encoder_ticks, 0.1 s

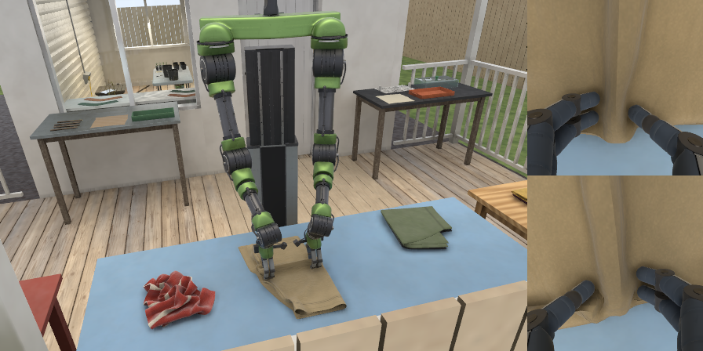R joints -20 18 48 7 -105 10, 435 -78 820, 1 0 -100, 99 17 1, 46, tips 0 -32 145, 12 31 146, -12 32 146. L joints -13 7 63 15 -107 23, 399 116 819, 1 -1 -100, -99 -17 -1, 31, tips 0 23 143, 12 -25 145, -12 -25 145. Torso joints 820. Base. Camera 1624 -131 1857, -89 4 -45, 7 100 -4
1818,2252,2597,2124,852,2159,46,0,-32,145,12,31,146,-12,32,146,1896,2132,2763,2223,835,2305,31,0,23,143,12,-25,145,-12,-25,145,820,0,0,2048

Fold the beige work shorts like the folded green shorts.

1818,2246,2600,2125,851,2159,55,0,-38,145,12,35,146,-12,35,146,1894,2126,2772,2225,831,2308,49,0,36,145,12,-35,146,-12,-35,147,820,0,0,2048
